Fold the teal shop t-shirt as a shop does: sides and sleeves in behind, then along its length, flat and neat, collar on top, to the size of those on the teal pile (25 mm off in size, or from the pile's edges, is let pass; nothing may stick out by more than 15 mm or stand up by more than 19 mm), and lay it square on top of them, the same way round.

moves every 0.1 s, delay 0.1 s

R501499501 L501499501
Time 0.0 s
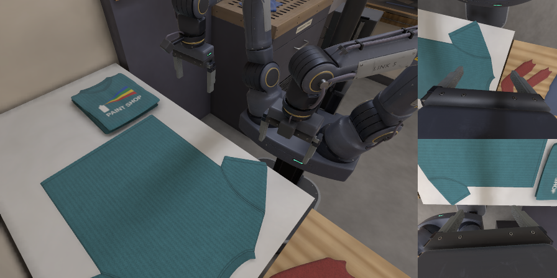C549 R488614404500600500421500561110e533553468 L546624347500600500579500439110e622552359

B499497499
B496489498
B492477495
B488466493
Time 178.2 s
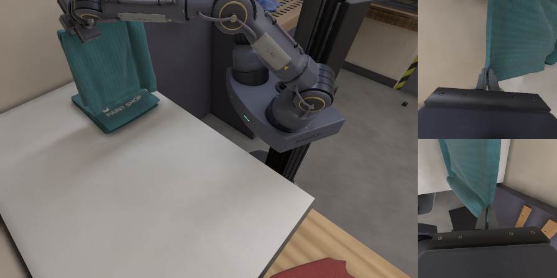C549 R431584466474582551431447549004e506533488 L397584430438553558538585464004e512555394

R502499500511503512500
R502499500511503511500
R502499500511502511500
R502499499510502510500
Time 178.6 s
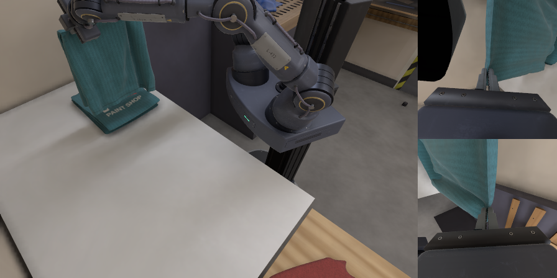C549 R431584466463567565443429541004e507532483 L397584430438553558538585464004e512555394

R502499500509502510500
R501499500507502508500
R501499500506501507500
R502499500503501504500
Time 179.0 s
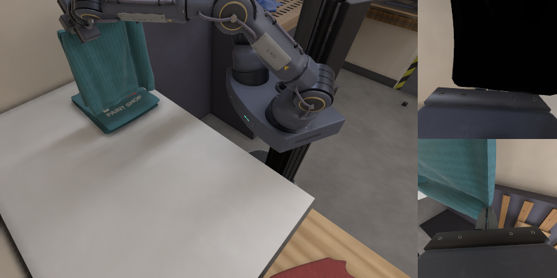C549 R431584466457552574455417532003e507533479 L397584430438553558538585464004e512555394

hold
hold
R501499500
hold
hold
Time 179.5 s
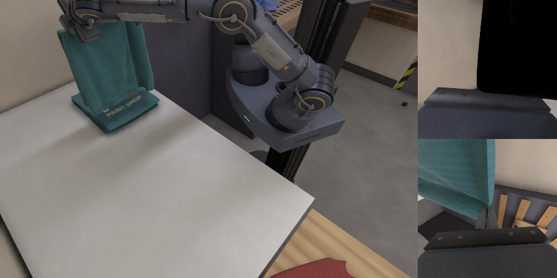C549 R431584466456549576458415530003e507533478 L397584429438553558538585464004e512555394

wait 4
B501499500
B503493500
B507483500
B512473500
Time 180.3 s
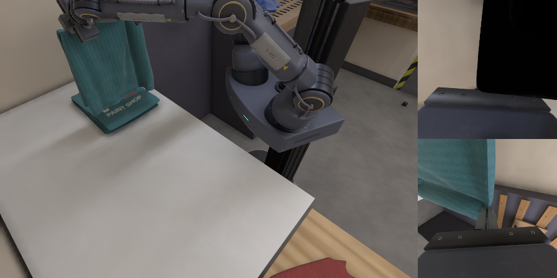C549 R431584467456548576458414530003e506533479 L396583430438553558538585464004e511555395

B517464499
B520456499
B523449500
B525443500
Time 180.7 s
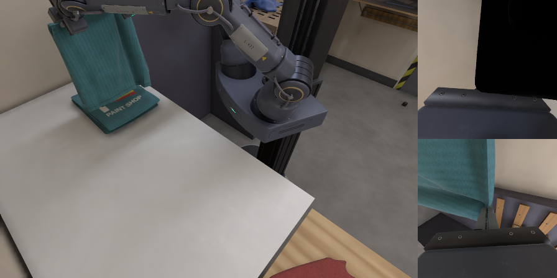C549 R417584479456548576458415530003e495533490 L383584443438553559538585464004e500555406

B527440499
B527439499
B528439499
B527440500
